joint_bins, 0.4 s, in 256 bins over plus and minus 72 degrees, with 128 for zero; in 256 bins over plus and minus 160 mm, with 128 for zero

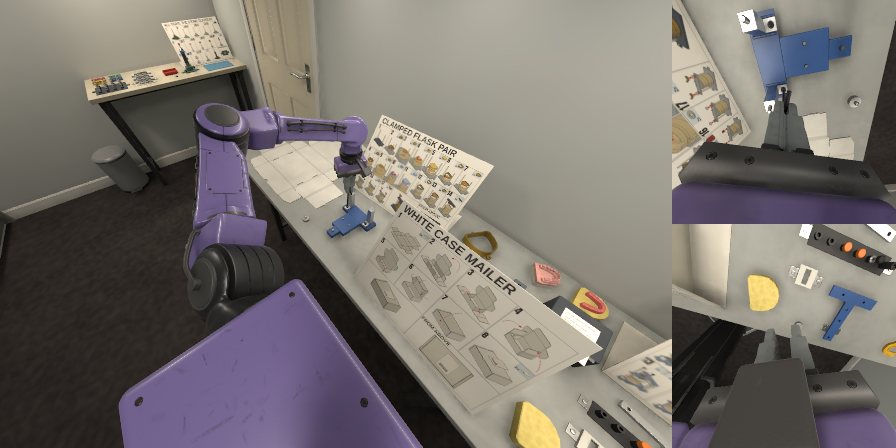R joints 147 70 36 124 -45 -98 45, 411 -300 212, 0 0 -100, 48 -88 0, 20. L joints 132 70 30 88 -50 -86 102, 492 494 131, 0 0 -100, -93 36 0, 4. Torso joints 813. Base. Head 52 52. Camera 96 59 672, 38 49 -79, 79 -61 0

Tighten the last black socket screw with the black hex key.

128 128 128 128 128 128 128 55 133 122 117 127 133 134 188 0 127 128 128 128 128 128
